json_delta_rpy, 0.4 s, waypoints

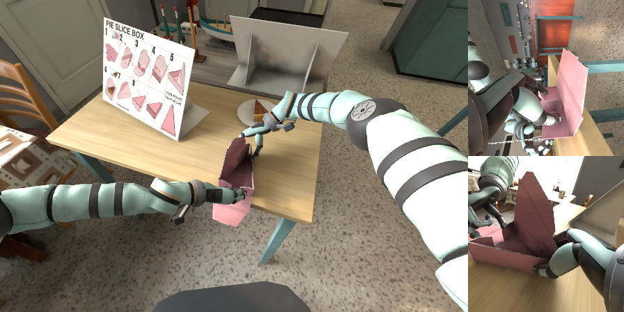R 539 -99 32, -53 22 -82, 32 95 5, 27, tips 12 20 104, 17 61 105, 3 57 105. L 421 -46 29, 58 -45 -68, 40 88 -24, 30, tips 13 -10 104, 12 -68 105, 5 -37 62. Base. Head -6 45. Camera 142 -8 556, 60 -7 -79, -10 -99 1

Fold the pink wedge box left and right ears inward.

{"right": {"position": {"x": -0.6, "y": 0.5, "z": -0.1}, "rotation": {"roll": 0.1, "pitch": 0.1, "yaw": 0.0}, "grip": 0.14, "thumb": {"thumb_x": 2.2, "thumb_y": 20.7, "thumb_z": -6.1}, "index": {"index_x": 0.0, "index_y": -14.0, "index_z": -2.8}, "middle": {"middle_x": 0.8, "middle_y": -10.0, "middle_z": -2.8}}, "left": {"position": {"x": -43.0, "y": 20.1, "z": 5.9}, "thumb": {"thumb_x": 0.2, "thumb_y": 0.3, "thumb_z": 0.7}, "index": {"index_x": 0.6, "index_y": -0.3, "index_z": 0.2}, "middle": {"middle_x": -0.1, "middle_y": 0.6, "middle_z": 0.1}}, "base": {"forward": 0.0, "left": 0.1, "turn_left": 0.0}}
